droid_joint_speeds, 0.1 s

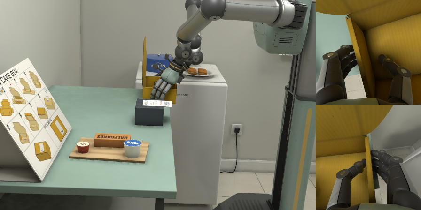R joints 91 20 -126 110 -56 -64 -89, 593 -111 41, 80 -5 -60, -7 -100 -1, 7, tips 0 -10 144, 23 13 147, 0 15 145, -23 15 146. L joints 97 22 -122 102 -55 -23 -125, 582 107 27, 41 0 -91, -34 -93 -16, 51, tips 0 34 144, 23 -34 147, 0 -34 146, -23 -35 147. Torso joints 801. Base. Camera 637 1938 559, -2 -95 -30, -100 1 4

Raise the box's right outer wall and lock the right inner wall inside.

[-0.01, -0.01, -0.04, -0.02, 0.09, -0.01, -0.05, 0.95, 0.000, -0.011, 0.001, 0.000, 0.000, 0.000, 0.000, 0.000, 0.000, 0.000, 0.000, 0.000, 0.00, 0.00, 0.00, -0.02, 0.00, 0.01, -0.01, 0.47, 0.000, 0.000, 0.000, 0.000, 0.000, 0.000, 0.000, 0.000, 0.000, 0.000, 0.000, 0.000, -0.001, 0.000, 0.000, 0.00]
